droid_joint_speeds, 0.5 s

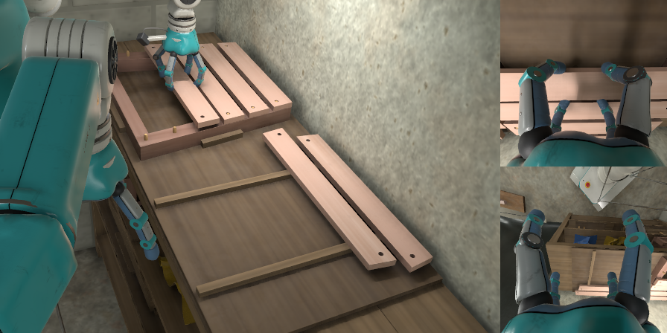R joints 92 21 -62 112 96 -100 20, 290 12 1061, 0 0 -100, 0 100 0, 126, tips 0 -73 123, 72 0 123, 0 72 123, -72 0 123. L joints 44 121 -107 96 128 -36 -44, 119 706 871, -2 0 -100, -100 7 2, 70, tips 0 42 123, 42 0 123, 0 -42 123, -42 0 123. Torso joints 469. Base. Camera 543 -377 1508, -17 78 -60, 96 28 9

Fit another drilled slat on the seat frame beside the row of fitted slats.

[0.00, 0.00, 0.00, -0.01, 0.00, 0.00, 0.00, 0.00, 0.000, 0.000, 0.000, 0.000, 0.000, 0.000, 0.000, 0.000, 0.000, 0.000, 0.000, 0.000, -0.01, -0.04, -0.02, -0.02, 0.02, 0.03, -0.01, 0.44, 0.000, 0.052, 0.013, 0.068, -0.004, 0.022, 0.000, -0.068, 0.021, -0.068, -0.004, 0.022, 0.000, 0.000, 0.000, 0.000]
